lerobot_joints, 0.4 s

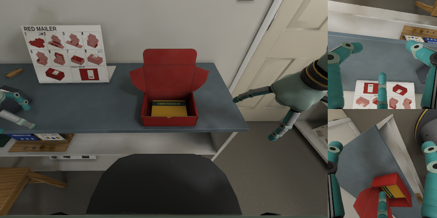R joints 142 69 -117 137 -109 104 92, 353 -309 975, 26 0 -97, -48 86 -13, 142, tips 0 -82 147, 71 41 147, -71 41 147. L joints 84 91 -59 125 -130 128 117, 336 460 948, 20 4 -98, -61 79 -10, 84, tips 0 55 147, 41 -24 147, -40 -23 146. Torso joints 237. Base. Head 0 49. Camera 101 1 1271, 66 0 -75, 0 -100 0
{"right_j1.pos": 142.0, "right_j2.pos": 68.9, "right_j3.pos": -117.0, "right_j4.pos": 137.4, "right_j5.pos": -108.6, "right_j6.pos": 104.2, "right_j7.pos": 92.1, "right_grip.pos": 100, "right_thumb_x.pos": 0.0, "right_thumb_y.pos": -82.2, "right_thumb_z.pos": 146.7, "right_index_x.pos": 70.9, "right_index_y.pos": 41.3, "right_index_z.pos": 147.1, "right_middle_x.pos": -70.7, "right_middle_y.pos": 41.3, "right_middle_z.pos": 146.9, "left_j1.pos": 84.0, "left_j2.pos": 90.9, "left_j3.pos": -58.6, "left_j4.pos": 125.1, "left_j5.pos": -129.5, "left_j6.pos": 127.8, "left_j7.pos": 117.2, "left_grip.pos": 59, "left_thumb_x.pos": 0.0, "left_thumb_y.pos": 55.2, "left_thumb_z.pos": 146.9, "left_index_x.pos": 41.5, "left_index_y.pos": -23.7, "left_index_z.pos": 146.7, "left_middle_x.pos": -40.4, "left_middle_y.pos": -23.3, "left_middle_z.pos": 146.4, "t1.pos": 237.4, "forward.pos": 0.0, "left.pos": 0.0, "turn_left.pos": 0.0, "pan.pos": 0.1, "tilt.pos": 48.6}

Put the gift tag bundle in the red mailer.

{"right_j1.pos": 141.9, "right_j2.pos": 68.8, "right_j3.pos": -117.1, "right_j4.pos": 137.3, "right_j5.pos": -108.6, "right_j6.pos": 104.1, "right_j7.pos": 92.0, "right_grip.pos": 100, "right_thumb_x.pos": 0.0, "right_thumb_y.pos": -82.8, "right_thumb_z.pos": 146.3, "right_index_x.pos": 71.3, "right_index_y.pos": 41.6, "right_index_z.pos": 146.7, "right_middle_x.pos": -70.6, "right_middle_y.pos": 41.0, "right_middle_z.pos": 147.1, "left_j1.pos": 82.3, "left_j2.pos": 98.2, "left_j3.pos": -59.1, "left_j4.pos": 119.1, "left_j5.pos": -128.9, "left_j6.pos": 122.8, "left_j7.pos": 116.2, "left_grip.pos": 62, "left_thumb_x.pos": 0.0, "left_thumb_y.pos": 51.9, "left_thumb_z.pos": 146.8, "left_index_x.pos": 44.9, "left_index_y.pos": -26.5, "left_index_z.pos": 146.7, "left_middle_x.pos": -44.0, "left_middle_y.pos": -25.8, "left_middle_z.pos": 146.7, "t1.pos": 237.4, "forward.pos": -0.1, "left.pos": 0.1, "turn_left.pos": 0.0, "pan.pos": 0.1, "tilt.pos": 48.6}
